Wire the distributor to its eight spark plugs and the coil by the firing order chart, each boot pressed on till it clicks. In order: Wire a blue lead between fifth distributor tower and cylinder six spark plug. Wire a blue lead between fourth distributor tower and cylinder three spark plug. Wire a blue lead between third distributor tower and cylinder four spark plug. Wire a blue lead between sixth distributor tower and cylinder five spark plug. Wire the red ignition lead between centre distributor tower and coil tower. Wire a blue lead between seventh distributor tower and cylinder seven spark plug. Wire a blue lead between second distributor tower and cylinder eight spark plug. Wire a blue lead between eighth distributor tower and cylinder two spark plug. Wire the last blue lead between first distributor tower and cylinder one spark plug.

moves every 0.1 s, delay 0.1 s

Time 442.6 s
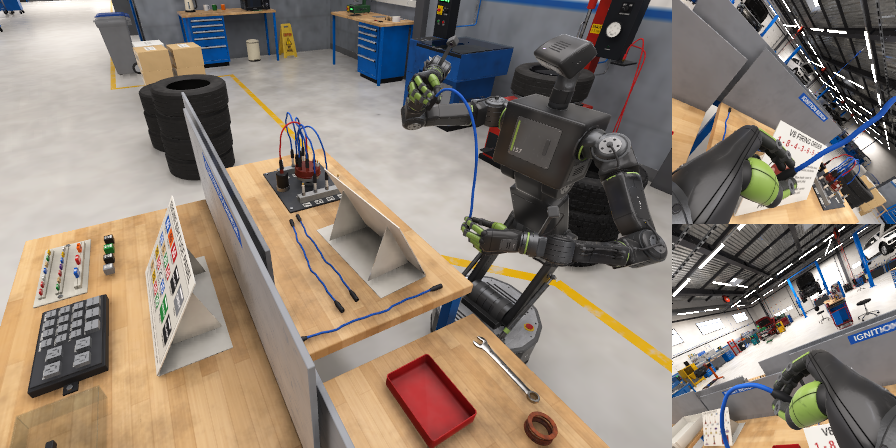C536 R565578503518534408405480474010t515534624i524557625m506559625r490543556l478542551e577623605 L595647460457513589590502544013t515470624i524445626m507440625r490460566l479461559e710659445

Lt501489497i499502498m499505498r500500497l501500497
Lt501489497i499505498r500500497
Lt501488497i499506498m500506498r500500497l501499497
Lt501487497i498507498r500500497
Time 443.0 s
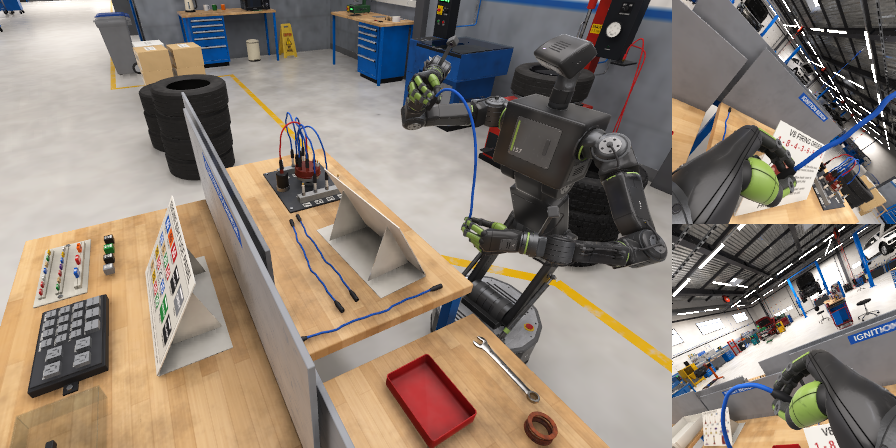C536 R565578503518534408405480474010t515534624i524557625m506559625r490543556l478542551e577623605 L595647460457513589590501544009t515467624i524444625m506441625r490460563l479461557e710659445

Lt501487496m500507497r500500497l500500498
Lt501486496i498508498m499508497r500500497l500500498
Li499509497l500499498
Lt501485495r500499497l500499498
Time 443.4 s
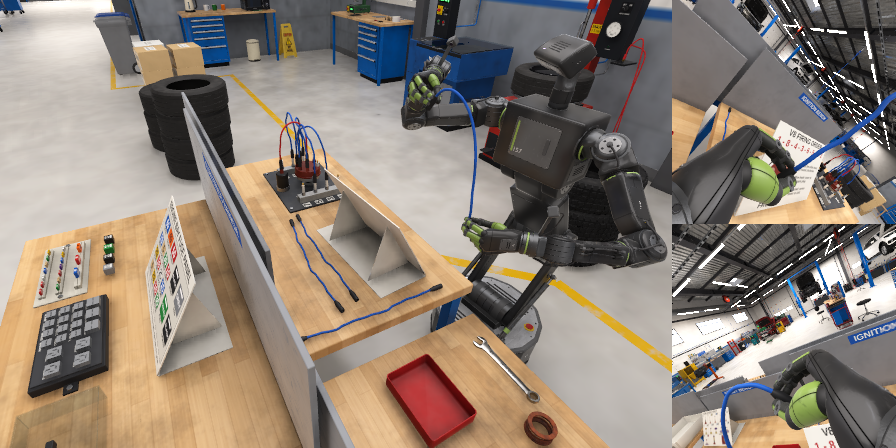C536 R565578503518534408405480474010t515534624i524557625m506559625r490543556l478542551e577623605 L595647460457513589590501544009t515467624i523444626m507442625r490460560l479460554e710659445

Lt502483495m500509497l500499498
Lm500509496
Lt502482494i498509497r499499499l500499499
Lm499510496
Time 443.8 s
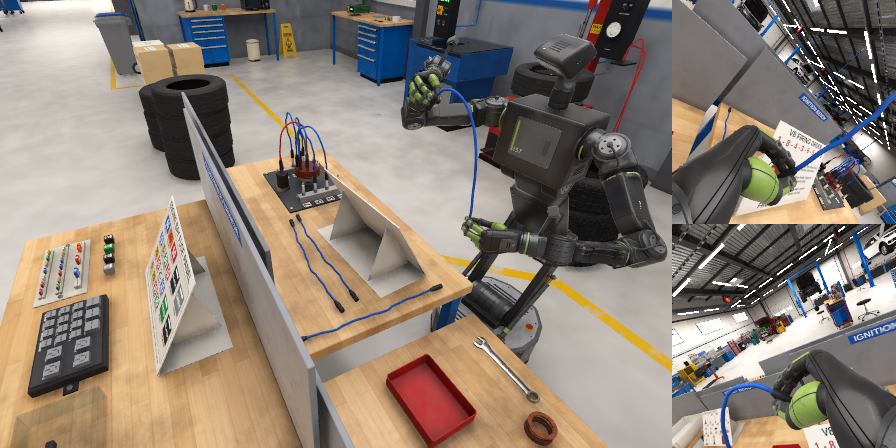C536 R565578503518534408405480474010t515534624i524557625m506559625r490543556l478542551e577623605 L595647460457513589590501544008t515467624i524445626m507442626r490459557l478459551e710659445

hold
Lt501487496i498504498m499505497r500500502l500501501
Lt500497498i500496499m500498498r500501504l500501503
Lt500504500i501490500m500493499r500501508l501503506
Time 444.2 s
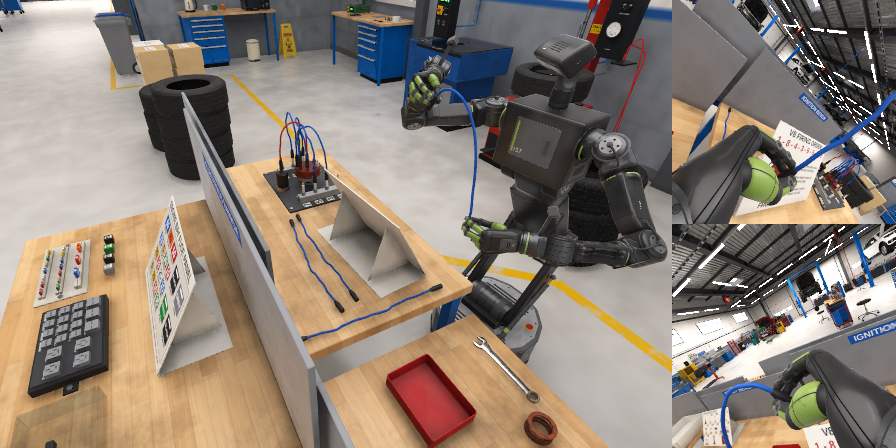C536 R565578503518534408405480474010t515534624i524557625m506559625r490543556l478542551e577623605 L595647460457513589590501544008t515467624i524445626m506442626r490458557l478459551e710659445

Lt500505500i500490500m500493500l501502507
Lt500506500i499493500m500494500
Lt500503500m500498500r500500502
Lt500501500
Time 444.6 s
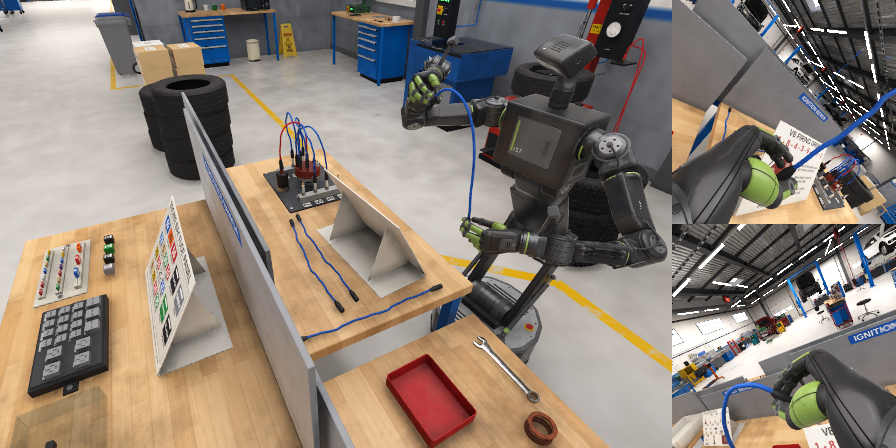C536 R565578503518534408405480474010t515534624i524557625m506559625r490543556l478542551e577623605 L595647460457513589590501544022t515471624i524435625m506434625r490459565l479461559e710659445

Li500501500
Li500501500
hold
L500499502
L500500503
L500500503
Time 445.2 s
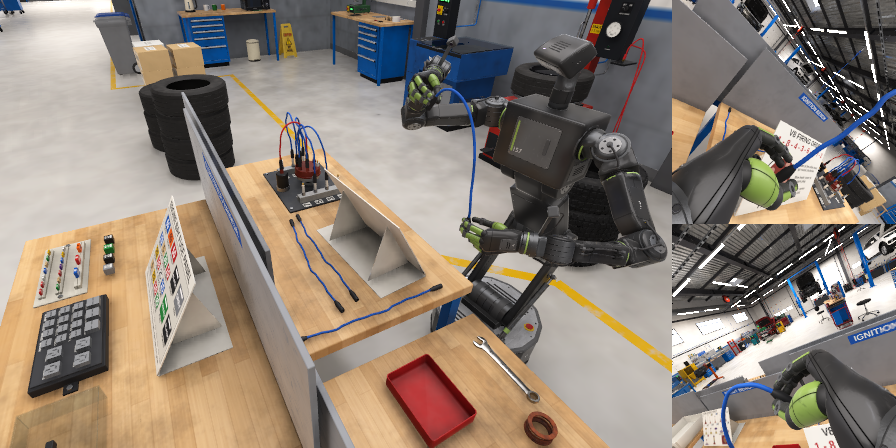C536 R565578503518534408405480474010t515534624i524557625m506559625r490543556l478542551e577623605 L595647460457513589590501544023t515472624i524435625m506434625r490459566l479461559e710659445

hold
hold
hold
L501500502505500502500t500496500i500505500m500504500
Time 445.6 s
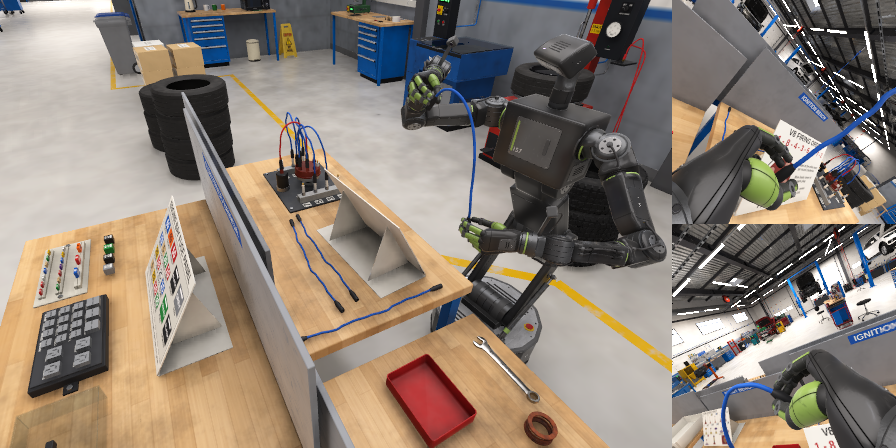C536 R565578503518534408405480474010t515534624i524557625m506559625r490543556l478542551e577623605 L595647461457513589590501544023t515472624i524435625m506434625r490459566l479461559e710660446

L500501503508500504500
L500501503506500503500t500496500i500505500m500505500
Lt500496500i500505500m500505500
Li500505500m500505500
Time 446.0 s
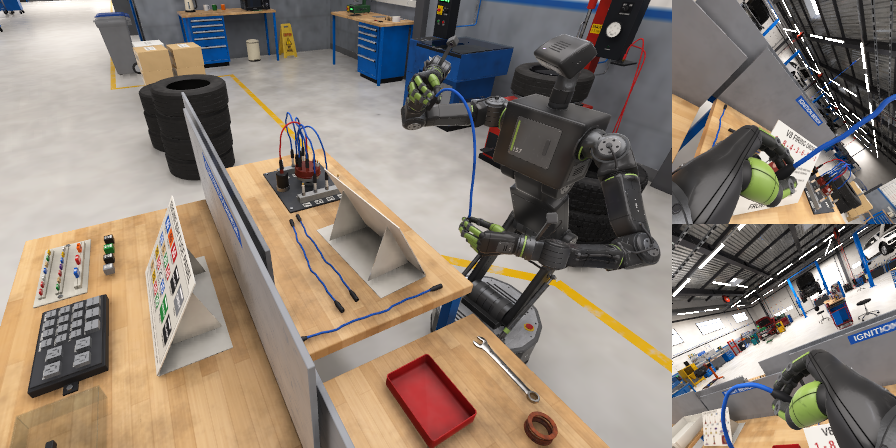C536 R565578503518534408405480474010t515534624i524557625m506559625r490543556l478542551e577623605 L595647461456504590590501544014t515468624i524440625m506439625r490459566l479461559e710663448

Lt500501500i500505500m500501500
Lt500495499i499502499m500502499
Lt501487496i499504498m500505498r500500498l500499498
Lt502479493i498507497m499508496r500500497l501500497
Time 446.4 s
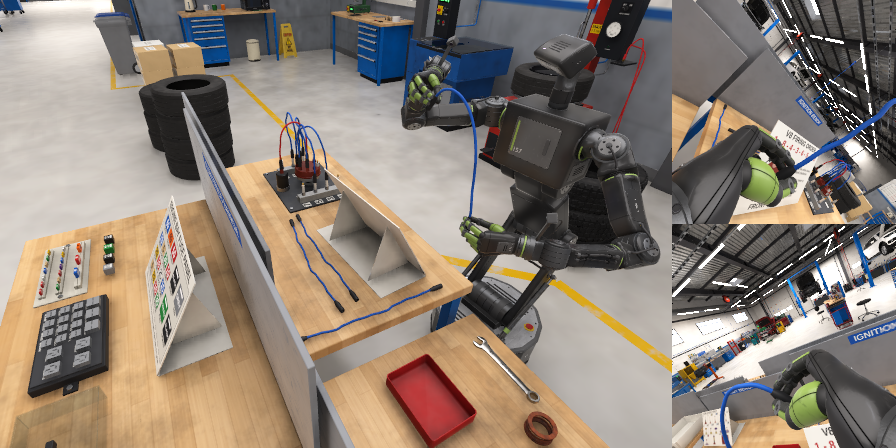C536 R565578503518534408405480474010t515534624i524557625m506559625r490543556l478542551e577623605 L595647461456504590590501544012t515469625i524444626m506441625r490459566l479461559e710663448

Li498508497l501499497
Li498510497m499509496r500500497l501499497
Li499510496r500500497
Ll500500498
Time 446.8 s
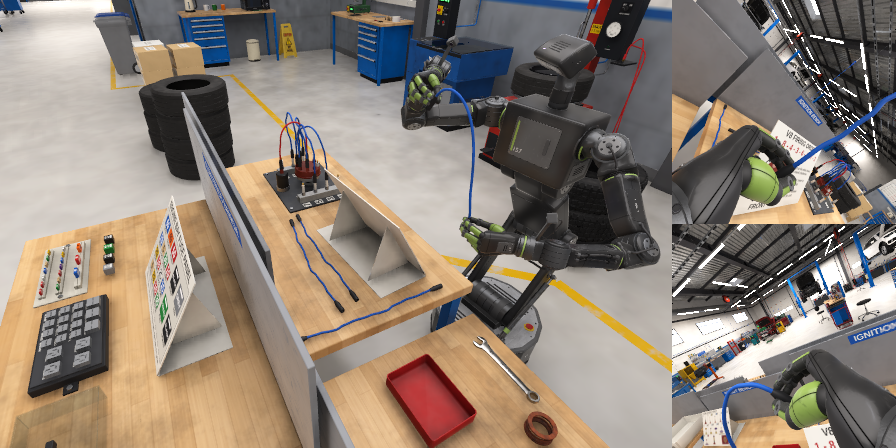C536 R565578503518534408405480474010t515534624i524557625m506559625r490543556l478542551e577623605 L595647461456504590590501544009t515466624i523443626m506442625r490459562l479460555e710663448

Lr500499497l500500498
hold
Lr500499497l500499498 B500499500
B501494499
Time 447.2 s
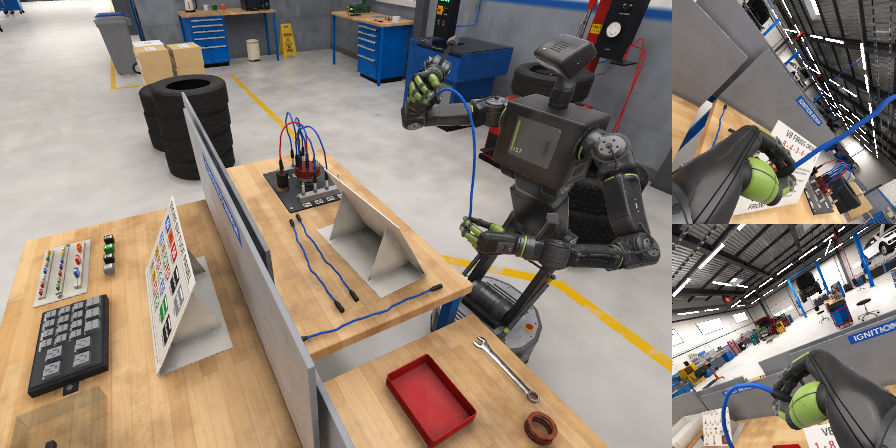C536 R565578503518534408405480474010t515534624i524557625m506559625r490543556l478542551e577623605 L595647461456504590590501544008t515466624i524444625m506442625r490459558l479460553e710663448

B502487498
Lr500499499l500499499 B502479497
B503472497
B504464496
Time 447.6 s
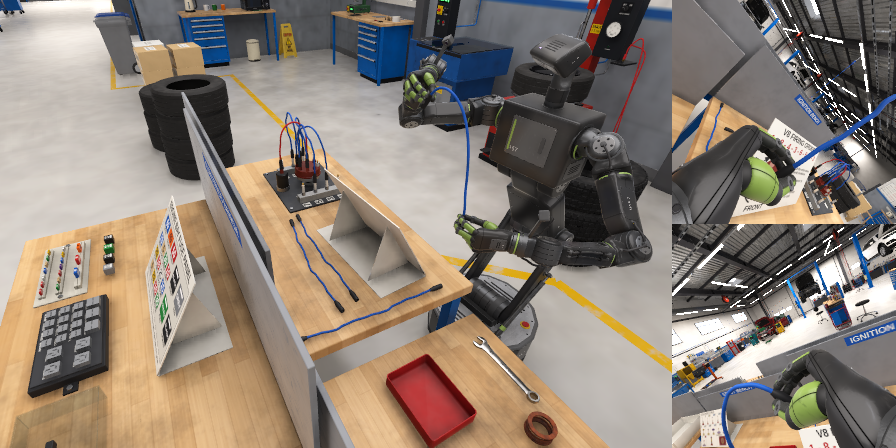C536 R561578508517534408405480475010t515534624i524557625m506559625r490543556l478542551e574623610 L590647466457504590590501543008t515466624i524444625m506442625r490458557l478459551e706663452

B506458495
B506452493
B506448493
B507442492
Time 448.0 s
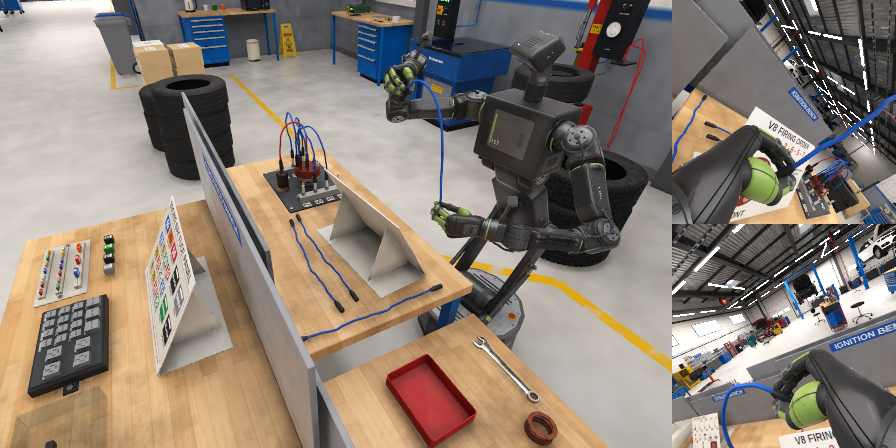C536 R547578526516534407405480477010t515534624i524557625m506559625r490543556l478542551e563623625 L576647483458504591591501542008t515466624i524444625m506442625r490458556l478458551e693663465

L501498502 B508439492
B508437492
B508434492
B508433491
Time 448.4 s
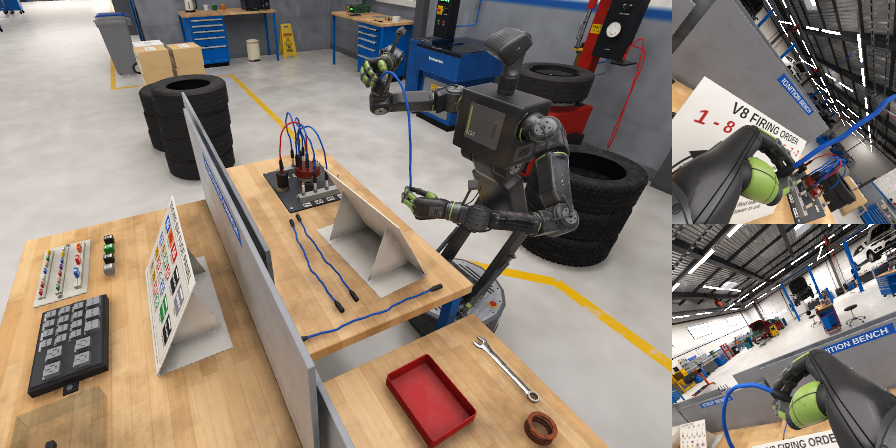C536 R529578550514534407404480479010t515534624i524557625m506559625r490543556l478542551e548623648 L558647507461504592592501539008t515466624i524444625m506442625r490458556l478458551e674663485

B507434491
B507434491
B508436492
B508438492
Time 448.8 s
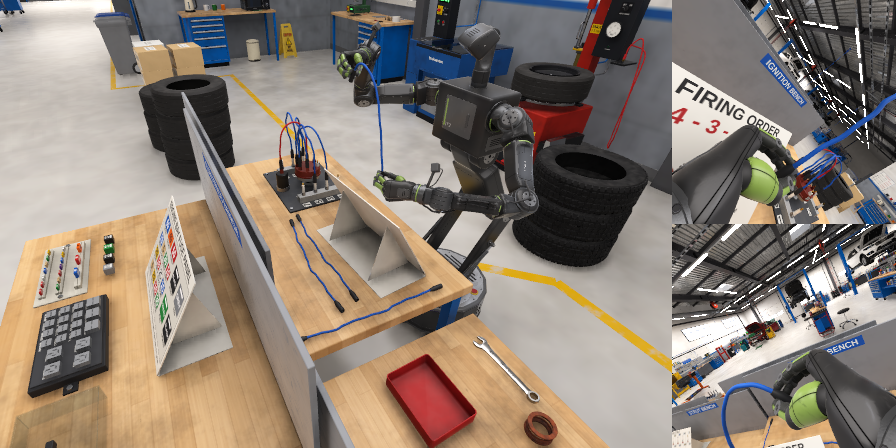C536 R511578577511534407404480481010t515534624i524557625m506559625r490543556l478542551e533623674 L538647533463504593593501537008t515466624i524444625m506442625r490458556l478458551e654663508

B507442493
B506446493
B506452494
B506457494
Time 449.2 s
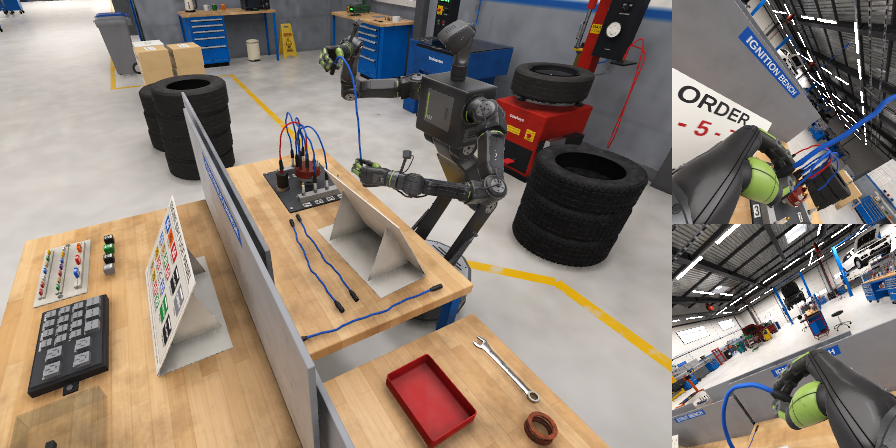C536 R495578601509534406403480483010t515534624i524557625m506559625r490543556l478542551e519623698 L521647556465504594594501535008t515466624i524444625m506442625r490458556l478458551e637663529

B505464495
B503470496
B502477497
B502485498
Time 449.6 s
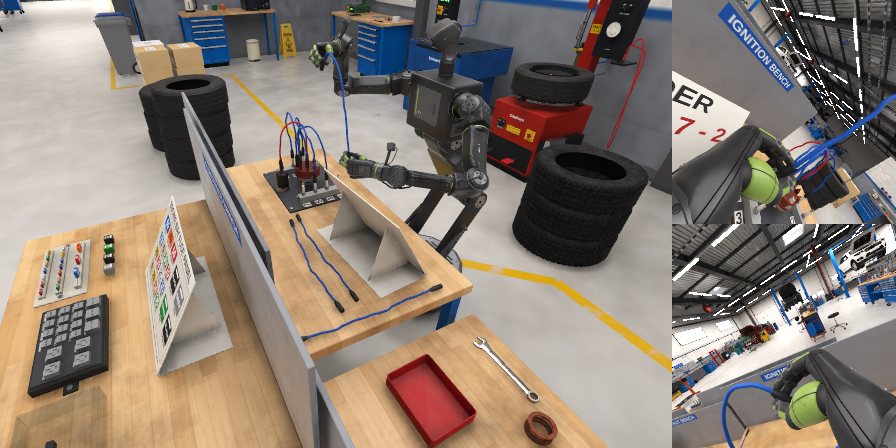C536 R486578615508534406403480485010t515534624i524557625m506559625r490543556l478542551e511623713 L512647570466504594594501534008t515466624i524444625m506442625r490458556l478458551e626663543

B501493499
hold
hold
hold
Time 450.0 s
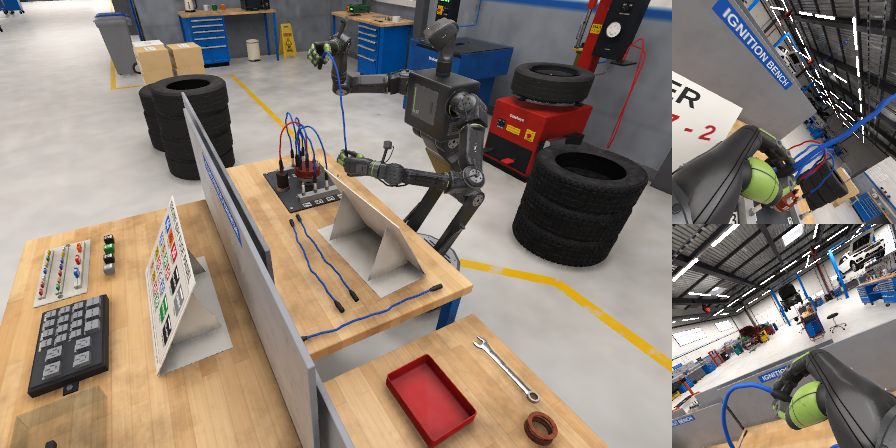C536 R485578617508534406403480485010t515534624i524557625m506559625r490543556l478542551e508623717 L510647572467504594594501533008t515466624i524444625m506442625r490458556l478458551e623663546

hold
hold
hold
hold
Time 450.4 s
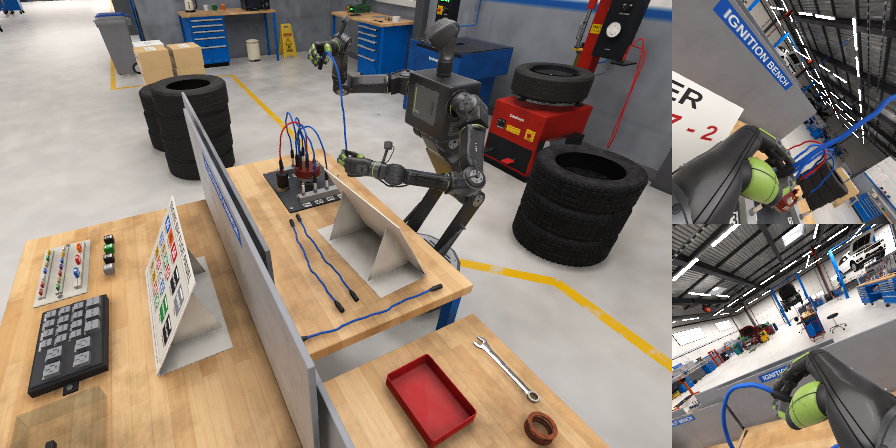C536 R485578617508534406403480485010t515534624i524557625m506559625r490543556l478542551e509623717 L511647572467504594594501533008t515466624i524444625m506442625r490458556l478458551e623663546

hold
R502510507499502500500 L494489504500498500500
R502522514498503500500t502517494i498490496 L486479508500495500500
R501532520497504499500 L479470511500493500500
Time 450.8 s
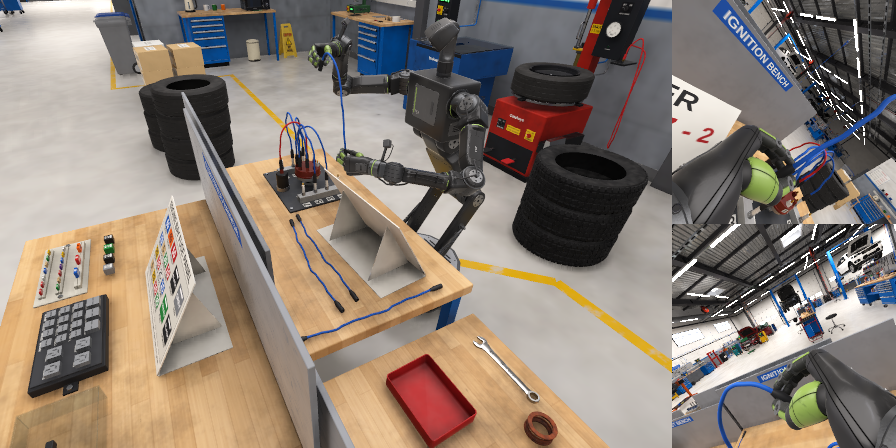C536 R485581618506534406403480487010t515534624i524557625m506559625r490543556l478542551e509625718 L508644573465504593594501535008t515466624i524444625m506442625r490458556l478458551e622663546

R500537523496505499500 L476467513500493500500
R501542525496505499500 L474466514500492500500
R502546526496506499500e519534536 L473469514500491499500
R502548526496506499500e523533537 L475481511500490499500
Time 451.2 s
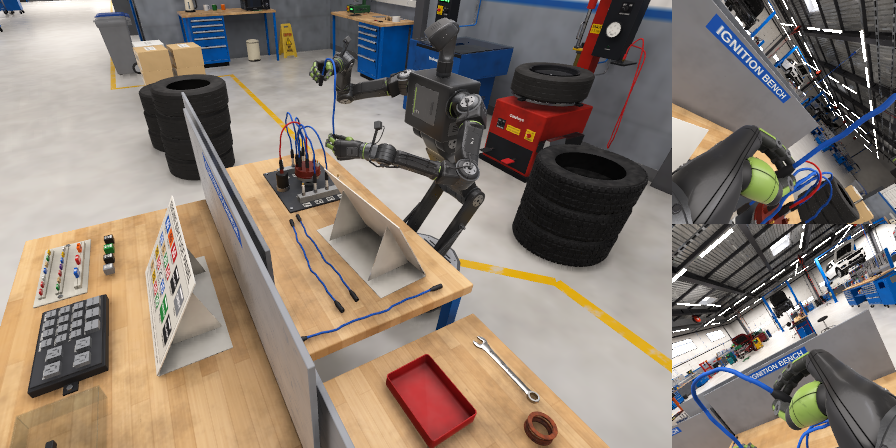C536 R485598628499528404402481495010t515533624i524557625m506559625r490543556l478542551e513638730 L497632578454504589589501546008t515466624i524444625m506442625r490458556l478458551e615655543

R502548526496506499500e527532536 L479497509500490500500
R501547525496507499500e530533532 L484516506501491500500
R500547523495508499500e532532525 L488529504501492500500
R497547519494509499500e532536516 L490543502501493499500
